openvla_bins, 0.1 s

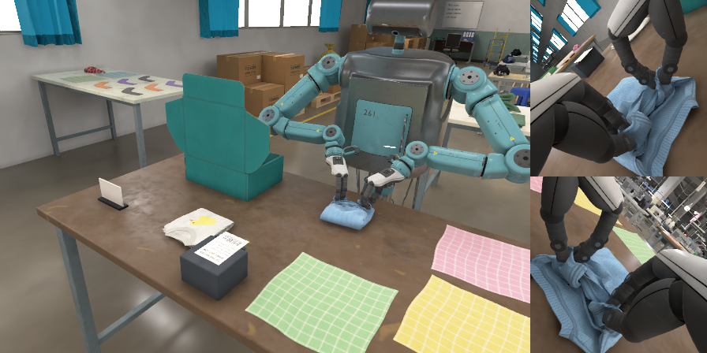R 253 68 1207, 0 99 16, -8 16 -98, 0, tips 17 42 122, 21 56 125, 4 57 124. L 333 90 1166, -29 90 33, 85 8 53, 0, tips 16 -41 124, 21 -56 126, 4 -53 124. Base. Camera 1395, 3 -91 -42

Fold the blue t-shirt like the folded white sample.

130 128 131 132 128 125 0 128 128 128 128 128 128 128 128 128 129 127 130 132 131 126 0 128 128 128 128 128 128 128 128 128 128 128 128
